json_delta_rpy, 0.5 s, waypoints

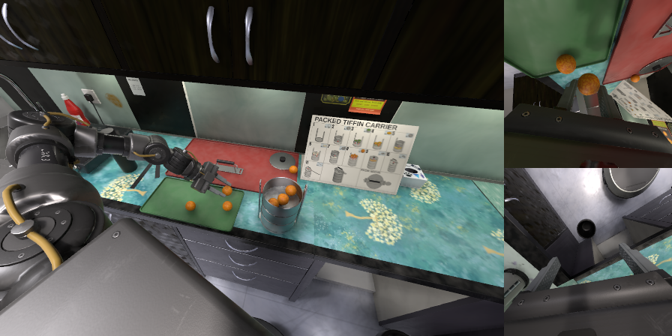R 355 -523 327, 0 0 -100, 0 100 0, 110. L 452 385 93, 36 -61 -70, 92 10 39, 39. Base. Head 33 44. Camera 119 45 657, 61 39 -69, 54 -84 0

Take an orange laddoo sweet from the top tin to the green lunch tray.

{"right": {"position": {"x": 0.4, "y": -0.4, "z": -0.3}}, "left": {"position": {"x": 13.3, "y": 29.1, "z": -32.2}, "rotation": {"roll": -3.3, "pitch": 0.0, "yaw": 1.7}, "grip": 0.30}}
